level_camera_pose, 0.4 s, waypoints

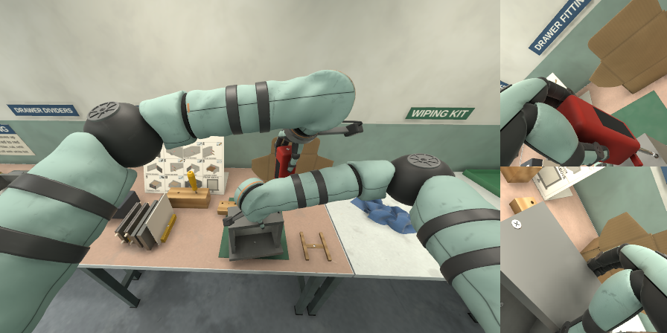R 27 439 342, 21 98 2, -9 0 100, 74, tips 9 -3 105, 18 84 105, 3 84 105. L 90 240 349, -2 100 1, 25 1 -97, 35, tips 12 -15 104, 18 -62 105, 4 -63 105. Base. Camera 631, 0 59 81, 100 0 0
R507610336521598502491500600074t500500500i500500500m500500500 L523560337498600501525501403035t500500500i500500500m500500500 B500500500

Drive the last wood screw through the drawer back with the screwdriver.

R507612336522598501491501600059t507551492i499465499m500480499 L523562337498600500525501403020t505454478i498532487m500517494
